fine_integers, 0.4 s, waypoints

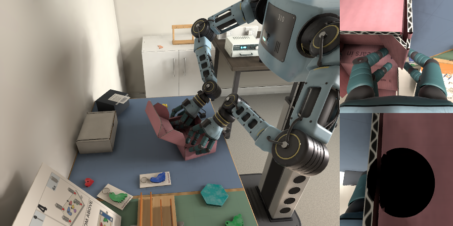R 451 -51 32, 75 18 -64, -24 97 -1, 4, tips 18 -10 130, 19 10 128, -19 11 127, -19 -10 129. L 392 120 57, 66 8 -74, -20 98 -8, 32, tips 19 24 131, 19 -24 131, -19 -17 130, -19 23 131. Base. Camera 507 770 690, -4 -81 -59, -100 6 -2
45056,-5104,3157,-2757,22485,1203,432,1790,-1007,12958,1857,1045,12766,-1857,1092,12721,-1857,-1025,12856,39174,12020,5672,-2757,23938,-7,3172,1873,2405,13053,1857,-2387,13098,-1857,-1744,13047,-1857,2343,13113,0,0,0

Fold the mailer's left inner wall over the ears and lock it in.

45012,-5117,2086,-2680,22072,1353,49,1888,111,12492,1857,410,12466,-1857,233,12347,-1857,-191,12512,39827,12657,4979,-2913,21969,1467,440,1872,1414,12882,1857,-816,12686,-1857,-815,12711,-1857,685,12684,0,-2,-3
